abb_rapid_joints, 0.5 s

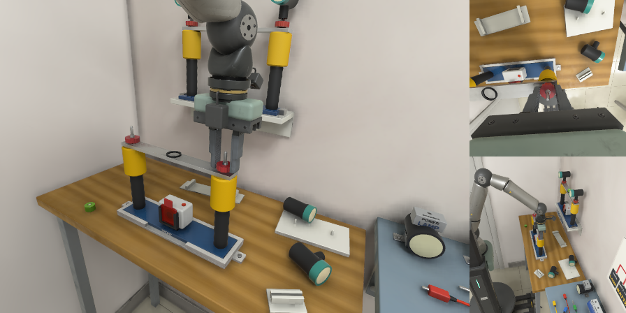R joints 68 20 -36 110 14 54 161, -21 -453 210, 0 0 -100, -100 2 0, 30. Torso joints 517. Base. Camera -216 -95 394, 41 -83 -38, -88 -46 7
MoveAbsJ [67.8,20.0,-35.7,110.2,14.0,54.0,161.0], vmax, fine, tool0;
g_MoveTo 30.5;
Set_torso [517.5];
Set_base [0.0,0.0,0.0];

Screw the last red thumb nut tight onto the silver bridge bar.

MoveAbsJ [67.5,20.1,-36.1,110.2,14.2,54.1,162.9], vmax, fine, tool0;
g_MoveTo 40.5;
Set_base [0.0,0.1,0.0];
